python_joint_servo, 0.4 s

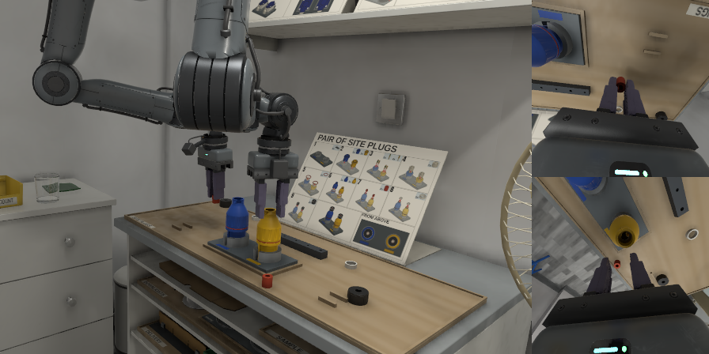R joints -18 16 -41 113 58 -89 99, 240 -144 143, 0 0 -100, 92 -40 0, 35. L joints -16 10 -23 105 -7 -82 29, 308 135 112, 7 0 -100, 5 100 0, 17. Torso joints 706. Base. Camera -390 -792 398, 67 71 -20, 73 -68 6
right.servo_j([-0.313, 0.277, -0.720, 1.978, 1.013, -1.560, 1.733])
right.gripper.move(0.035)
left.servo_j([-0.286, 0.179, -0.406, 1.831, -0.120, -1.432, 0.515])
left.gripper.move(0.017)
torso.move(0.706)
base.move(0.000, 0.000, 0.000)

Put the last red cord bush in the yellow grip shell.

right.servo_j([-0.571, 0.077, -0.353, 1.933, 0.574, -1.333, 1.150])
left.servo_j([-0.161, 0.269, -0.777, 1.927, -0.003, -1.536, 0.722])
left.gripper.move(0.000)
